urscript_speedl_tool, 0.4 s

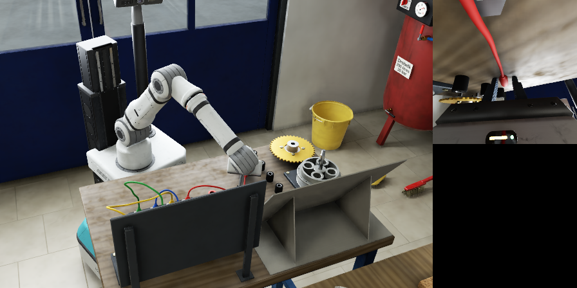R 130 1014 1234, 10 75 66, -99 1 14, 31. Base. Camera 1030, 2 59 81, 100 -3 0

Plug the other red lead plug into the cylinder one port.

speedl(in_tool([0.000, 0.000, 0.000, 0.00, 0.00, 0.00]), a=5)
rq_move(254)
set_base([0.000, 0.000, 0.000])
